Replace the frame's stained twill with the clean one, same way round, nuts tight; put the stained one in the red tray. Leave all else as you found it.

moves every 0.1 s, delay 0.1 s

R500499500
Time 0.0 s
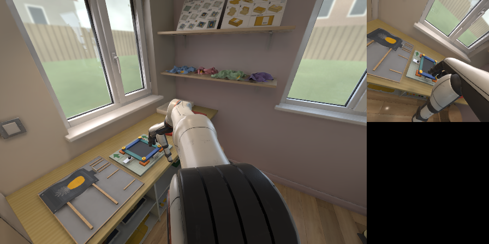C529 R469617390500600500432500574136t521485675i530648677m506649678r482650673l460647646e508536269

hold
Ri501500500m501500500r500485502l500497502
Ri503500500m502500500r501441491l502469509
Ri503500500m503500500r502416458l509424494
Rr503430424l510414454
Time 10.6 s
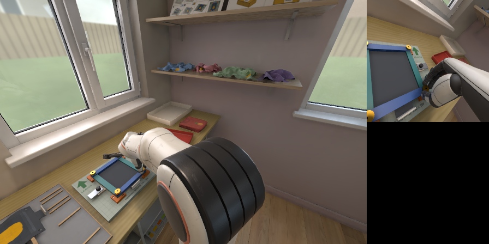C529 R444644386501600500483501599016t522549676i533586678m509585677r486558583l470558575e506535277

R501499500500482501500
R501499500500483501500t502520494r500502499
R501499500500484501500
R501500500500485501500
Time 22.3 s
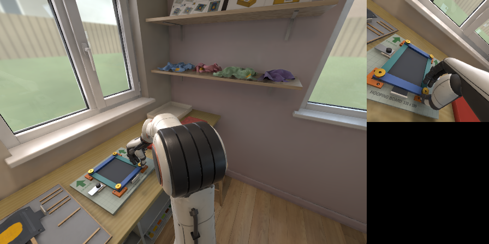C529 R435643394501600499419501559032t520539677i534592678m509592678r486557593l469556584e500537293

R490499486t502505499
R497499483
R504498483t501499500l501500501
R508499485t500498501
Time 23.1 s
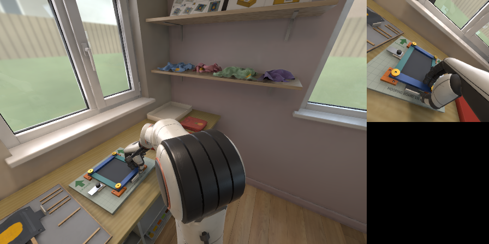C529 R439643386500600500419500559031t521541677i534592678m510594679r486557593l470556584e504536285

R511500513m499498499
R505500516
R498499517m499499499
R493499515
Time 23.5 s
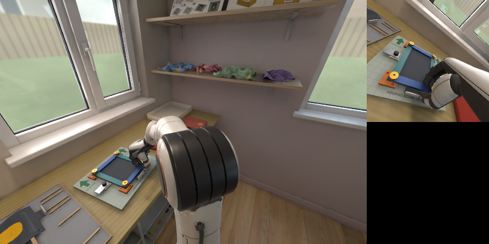C529 R441643393500600500419500558030t521541677i534592678m509592678r486557593l470556584e502536290

R488500509
R485499503
R484499496
R486498491
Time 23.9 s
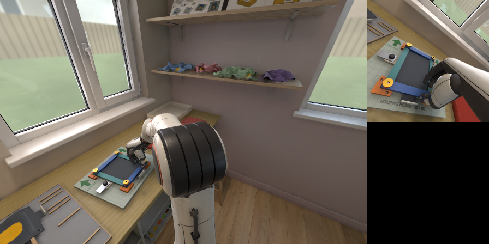C529 R436643395501600499419501559030t521541677i534592678m508592677r486557593l470556584e501537293

R492499486
R497499484
R503499484
R508499485
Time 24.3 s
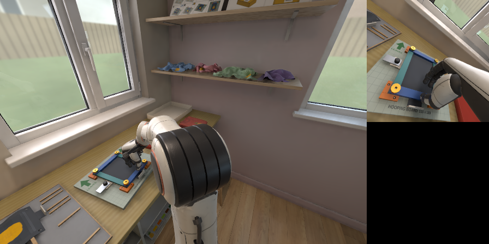C529 R432643389500600500419500559030t521541677i534592678m508592677r486557593l470556584e501537290

R513499490
R516499496
R517500502
R515500507
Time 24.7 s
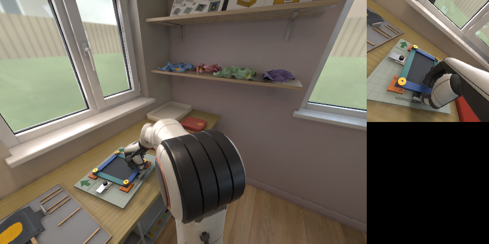C529 R438643386500600500419500559027t523544676i534592678m508592677r486557593l470556584e504536285

R510501505t497494501
R504502502500500500500t497494501
Rt499498500
hold
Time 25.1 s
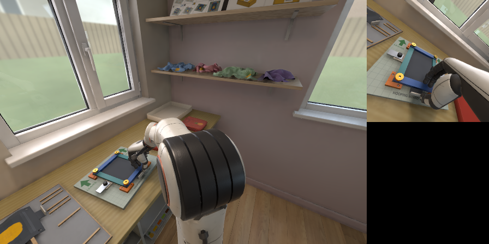C529 R441643388500600500419500559031t521540677i534592678m508592677r486557593l470556584e504536285

R501497500t500501500
R501487505
R501479512
R502484527
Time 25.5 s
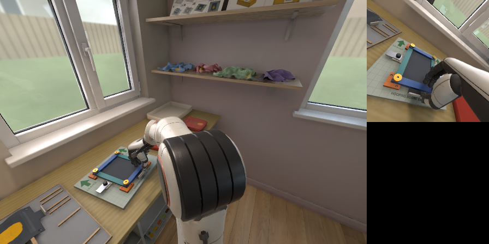C529 R441639389500600500419499559030t521541677i534592678m508592677r486557593l470556584e504536285

R504499538
R503514529
R502520512
R501513502
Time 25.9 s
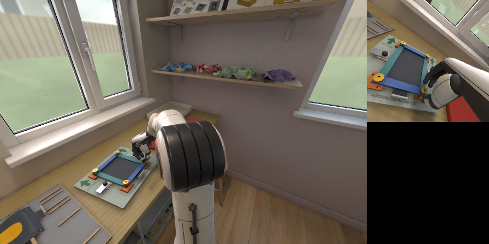C529 R442642402500600499419500559030t521541677i534592678m508592677r486557593l470556584e501538296

R500504499
R500500499
hold
Rt500503500i500499501m501498501
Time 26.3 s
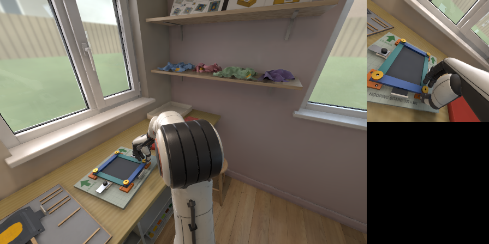C529 R442643402500600500419500559030t521541677i534592678m508592677r486557593l470556584e501538297

R501501499t500506500i500493501m501493501
R501502498i500489500m500490500
Rt500505500i500493500m500494500
Rt500505499i500498499m500497499
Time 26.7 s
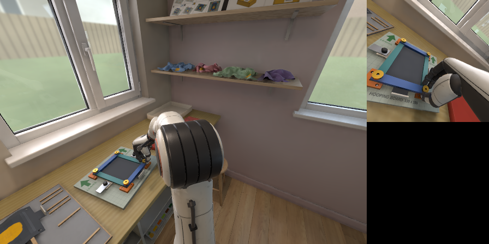C529 R442644402500600500419500559019t521545677i534585679m509586679r486557593l470556584e501538297

Rt502515495i499495497m499493496r500500497l500500497
R500501499t503525492i498490496m499488494r500500496
Rt503526490i498488495m499486493r500500496l501501496
R501500499t503526491i498487496m499485494r500500496l501501496
R501500494m499485493r500500496
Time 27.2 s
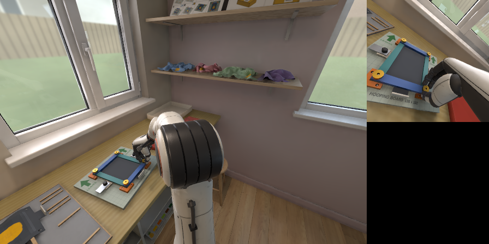C529 R442644402500600500419499559016t521548676i534584677m509586678r486557589l470556581e501538297

R501500489r500500496l500501497
R502500487r499501496l500501497
R501499487
R501499486i497488496r500501496l500501497
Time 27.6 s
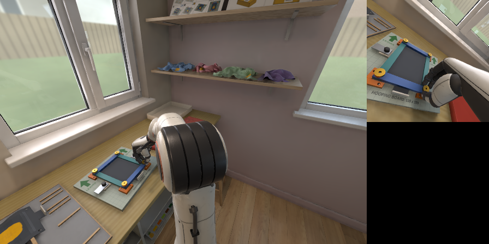C529 R443644398499600501419499559015t520548676i534584678m508586678r486558584l470558576e502537292

R501499485
R501500486t505525491r500501497l500501497
R501500485
R501499485r499502498
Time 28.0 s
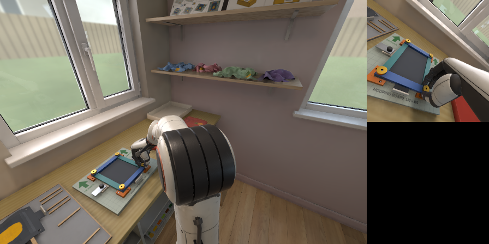C529 R443644392499600501419499559015t520548676i534584678m508586678r486558581l469559573e503536288

R501499485
R501499486
R501499488
hold
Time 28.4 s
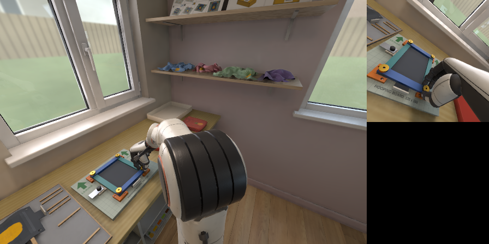C529 R443644387499600501419499559015t521549676i534584678m508585678r486560580l469559572e505536283

R500499499
R500499501
hold
hold
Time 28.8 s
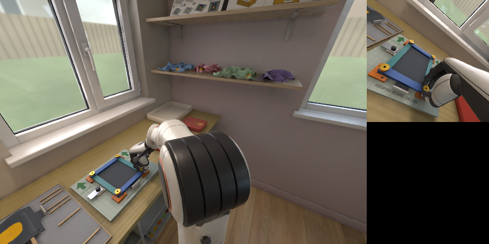C529 R443644386499600500419499559015t521548676i534584678m508585678r486560580l469559572e505536283

hold
hold
R501499501
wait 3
Rt501513496i499493498m500493497
Rt501500500i500499500m500499500
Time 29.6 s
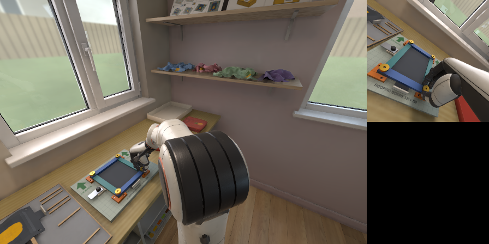C529 R443644387500600500419500559018t521546676i534585678m509586678r486560580l469559572e505536284

Rt500499500i500501500m500501500
Rt500499500i500502500m500502500
Rt500499500i500502500m500502500
Rt500498500i500503500m500503500
Rt500495500i499506500m500505500r500500504l501498504
Ri499505500r500498505l500498504
Rr500498511l501498508
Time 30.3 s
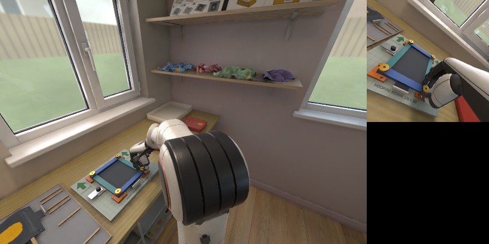C529 R443644386500600500419500559027t521543676i534591678m509591678r486559582l469558574e505536284

Rr500498508l501499506
R498499502r500499506l500500504
R494497507r500500503l500500502
R493497512r500500503l500500502
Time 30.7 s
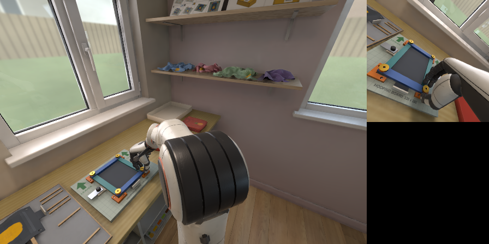C529 R443644387500600500419500559030t521541676i533592678m509592678r486557591l469556581e504536285

R497498515t500501500l501500502
R498499517l501500502
R495499516t499505500l501499501
R489500512l501499501
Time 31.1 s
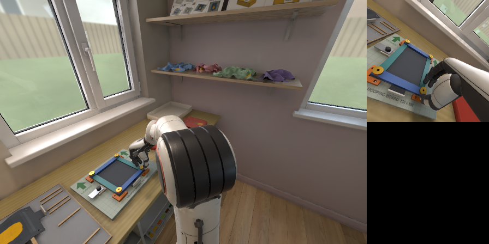C529 R441643394500600500419500559033t522538677i533592678m509592678r486557594l470556584e502537291

R485499506t499505500
R483499499t501506499
R484500492
R489500488t502503499
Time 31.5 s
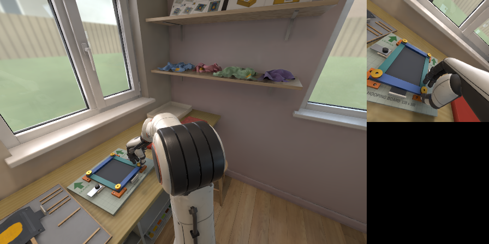C529 R434643396500600500419500559030t520542677i533592678m509592678r486557594l470555584e500537293

R495499484t502502499
R501498483t501500500
R506498484t500497501
R511499487t500497500
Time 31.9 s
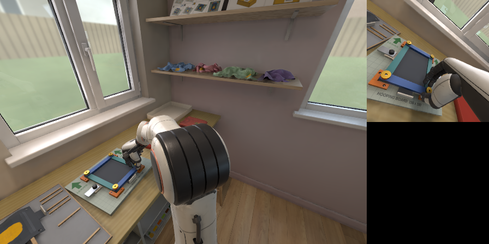C529 R433643389500600500419500559028t522544676i533592678m509594679r486557594l470555584e502536288

R516500492t500498500m500496498
R519500499m500494498
R518500507m500493498
R514500508m500494498
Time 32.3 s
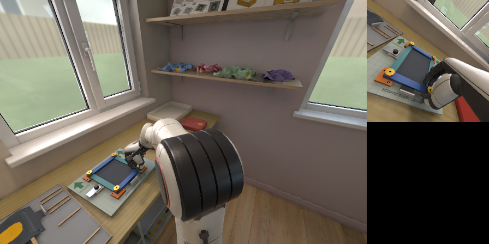C529 R439643387499600501419499559032t522541677i533592678m509595679r486557594l470555584e504536285

R507500505m500494498
hold
hold
Rm499497499
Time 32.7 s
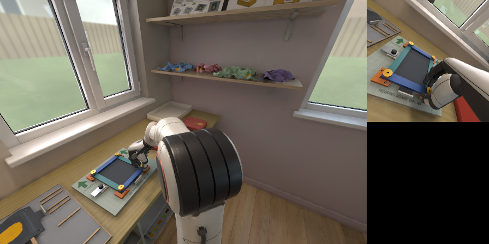C529 R441643389499600500419500559030t521541677i533592678m510592678r486557594l470555584e504536286

R502494500
R502486500
R503486504
R504495512m500502501
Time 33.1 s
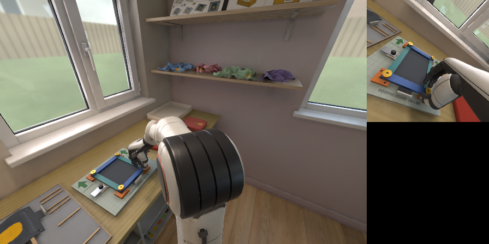C529 R441640389500600500419500559029t521541677i533592678m509589677r486557594l470555584e504536285

R504506513m500503501
R502513506
R501512501
hold
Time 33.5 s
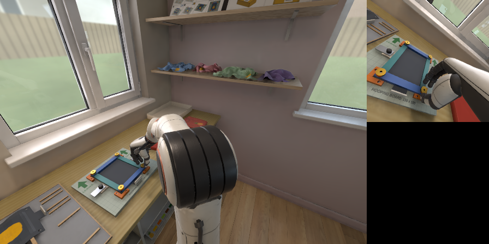C529 R442642393500600500419500559030t521541677i533592678m509591678r486557594l470555584e503536289

hold
R500499499
hold
hold
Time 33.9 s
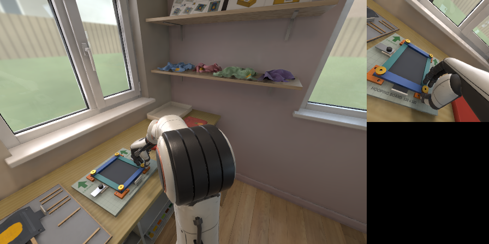C529 R442643393500600500419500559030t521541677i533592678m509592678r486557594l470555584e503536290

hold
R500500499
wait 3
R501500498t500506500i500494500m500495500
R501501498t500510500m500490500
Rt500505500i500494500m500495500
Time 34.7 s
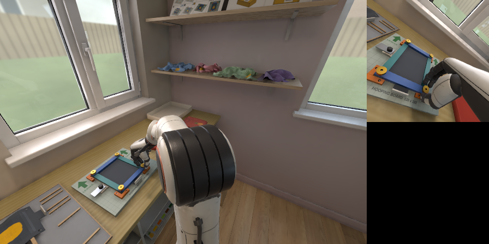C529 R442644393500600500419500559021t522545677i533588678m509587678r486557594l470555584e503536289

Rt500499500i500494500
Rt501509497i500495498m500496498r500500498l500500499
Rt502520494i499491497m500491496r500500496l500500496
Rt502521494m500491496r500500496l501500496
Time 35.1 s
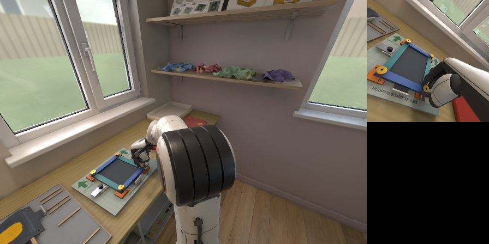C529 R442644393500600500419500559018t522546676i534585678m509586678r486557593l470555584e503536289

R500499499t501518494r500500496l501501496
R500499496t501519494i498492497m499491496r500500496l501501496
R501499492t501518494r500500496
R502499489r500501496l500501497
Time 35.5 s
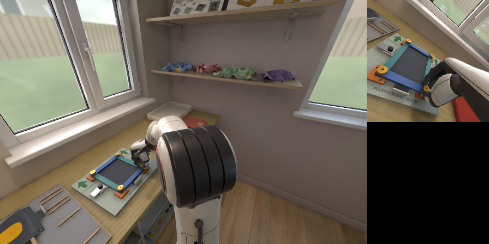C529 R442644391500600500419499559016t522549676i534585678m508587678r486557587l470557578e503536288

R502499488t502518494i498491497m500489495r500501496l500501497
R501499488t502521494i498489497m500487495r500501496l500501497
R501499489t503523492i498488496m500486494r499501496l500501497
R501499493t503524492i498487496m500485494
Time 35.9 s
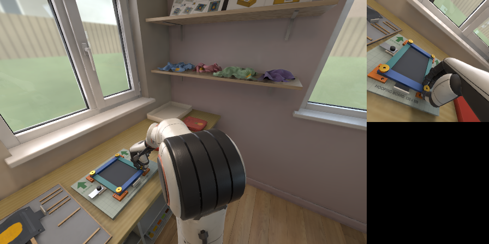C529 R443644387500600501419499559015t521549676i534585678m508587678r486558582l469558574e504536284

R500499499r499502498l500501498
Rl500501499
Rt502522492i498490496m499487494r500502499
Rt501517495i498492497m499490496r500502499
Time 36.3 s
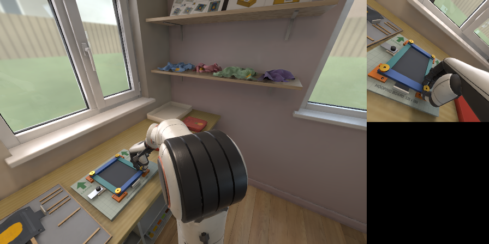C529 R443644387500600500419500559015t522549676i534584678m508586678r486560580l469559572e504536284

R501499500
Rm500490496
hold
R501499500
hold
R501499500
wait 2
Rt501509498i499496499m500495498
Rt500499500i500499500m500499500
Ri500501500m500501500
Rt500499500i500502500m500502500
Rt500499500i500502500m500502500
Rt500498500i500503500m500503500
Rt500494500i500506500m500505500r500500504l501498504
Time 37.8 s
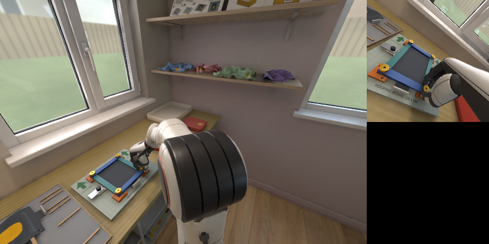C529 R443644387500600500419500559021t522546677i534587678m509589678r486561580l469559572e504536284

Rt500495500r500499506l500498504
Rt500497500i500503500m500502500r500495507l501497508
Rr500497507l500499505
R499499502r500501505l501500504
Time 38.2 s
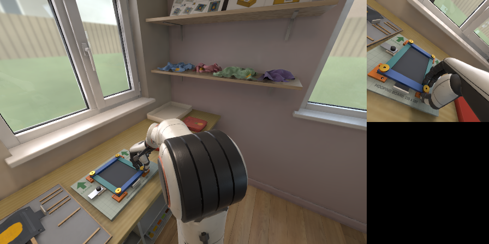C529 R443644387500600500419500559031t521541677i534592678m509593678r486557587l469556579e504536284

R496497507r500501505l501500502
R496497512r500500503l501500502
R498498516l500500502
R498499517r500499502l500500502
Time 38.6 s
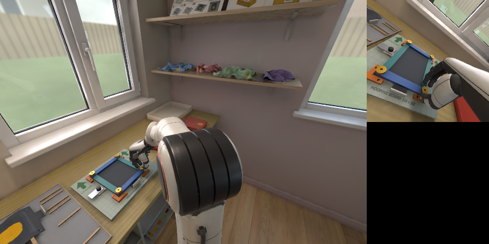C529 R442643390500600500419500559032t522539677i534592678m509593678r486558592l470556582e503536287

R494499516t500504499
R488500512t500506499l501499501
R484500506t501507499l501499501
R483499499
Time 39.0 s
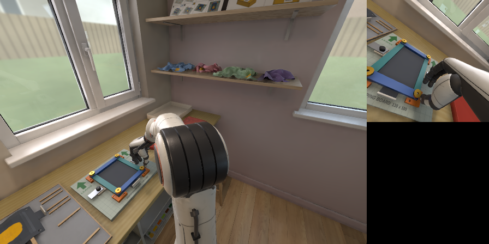C529 R438643397500600500419500559031t520540677i534592678m509593678r486557594l470556584e500537294

R484499492
R489499487t501499500
R495499484t501498500
R501499483t500497500
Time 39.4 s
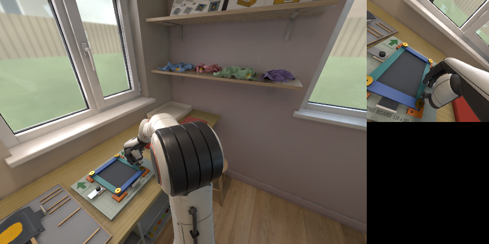C529 R432643394500600500419500559027t521544676i534592678m509593678r486557594l470555584e500537292

R507499483
R513499486t500494502
R518500492t500491502
R519501500t499491502
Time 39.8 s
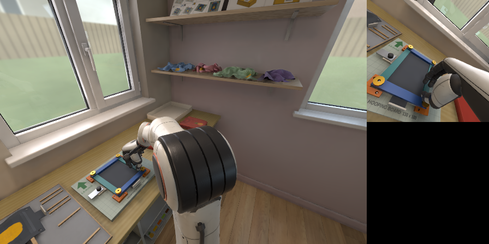C529 R435643388500600501419499559025t522547675i534592678m509593678r486557594l470555584e503536287

R518501507t498491502
R513501508t497492501
R508501505t495493501
hold
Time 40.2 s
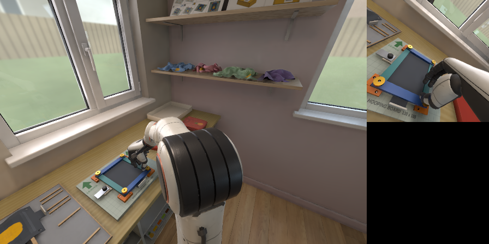C529 R441643389499600500419499559031t524540677i534592678m509593678r486557594l470555584e504536286

Rt496496501
Rt495496501
R503495500t495496500
R506485500
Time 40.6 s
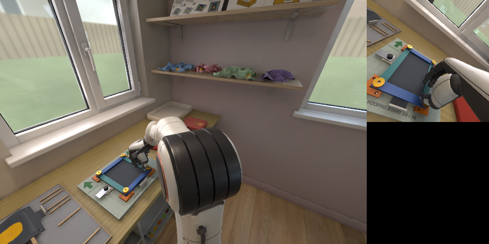C529 R441643390500600500419500559031t523540677i534592678m509593678r486557594l470555584e504536286

R515482499t495497500
R528491498
R528506497t501503500
R515516498t503504500
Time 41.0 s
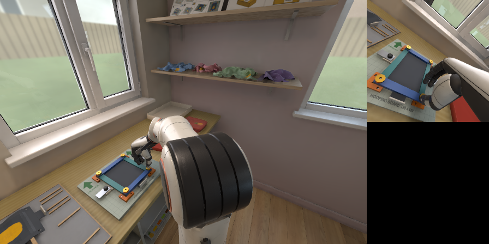C529 R449638389499600501419499559035t518536677i534592678m509593678r486557594l470555584e506535282

R504516499
R500509499
hold
hold
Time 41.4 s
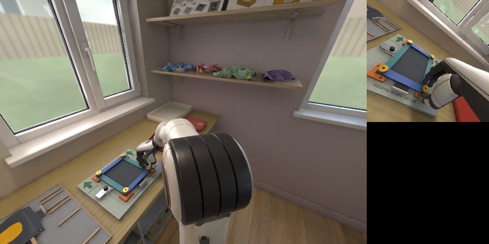C529 R451644388500600500419500559031t521540677i534592678m509593678r486557594l470555584e505536283

hold
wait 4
R499501500t500507500i500494500m500494500
Ri500489500m500489500
R499501499t500507500i499494500m500494500
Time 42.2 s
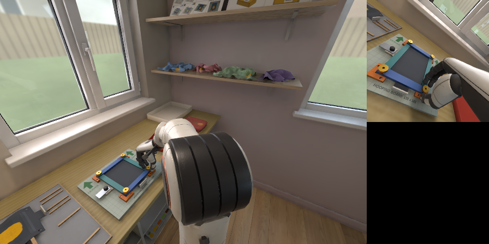C529 R451644388500600500419500559025t521543677i534589678m509589678r486557594l470555584e505536284

R500500499t500501499i499495499m500495499
Rt501512496i499496498m500496497r500501498l500500499
Rt503522493i499491497m500492496r500500496l500500496
Rt503530490i498488496m500488495r500500496l501501496
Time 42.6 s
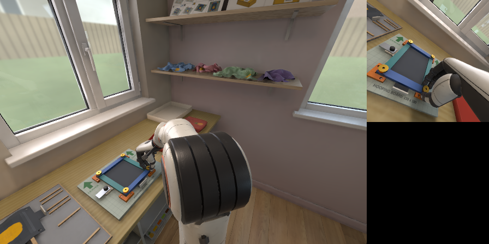C529 R451644388500600500419500559017t521546677i534584678m509585678r486557593l470555584e505536284

Rm499488495r500500496l501501496
R496499500i497487495m499487494r500500496l501501496
R492499500r500500496
R489499499r500501496l500501497
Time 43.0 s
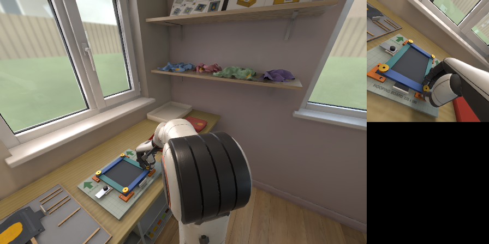C529 R450644388500600500419500559015t520548676i534584678m508585678r486557588l470556579e505536284

R488499499t505528490i498488496r500501496l500501497
R489499499
R489499499r499501496l500501497
R489499499
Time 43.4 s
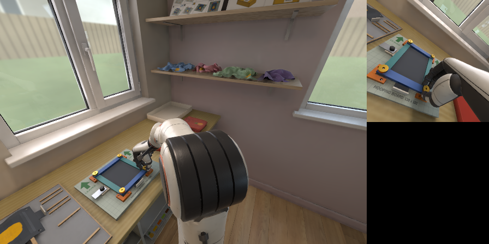C529 R445644388500600500419500559015t520548677i534583678m508585678r486558583l470558575e504536285

R490499500
R495499500r500502498l500501499
R501499500
hold
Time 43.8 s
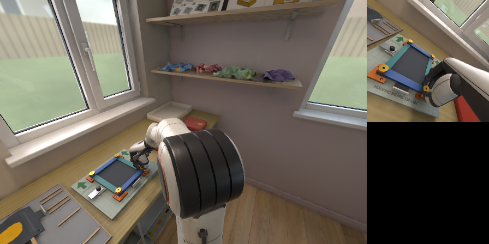C529 R442644388500600500419500559015t520548676i534583678m508585678r486559580l469559573e504536285

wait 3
Rt504520494i498491497m500490496r499501500
Rt501507498i499497499m500497499r500501500
Rt500499500i500501500m500501500r500499500
Ri500501500r500499500
Rt500498500i500501500m500502500
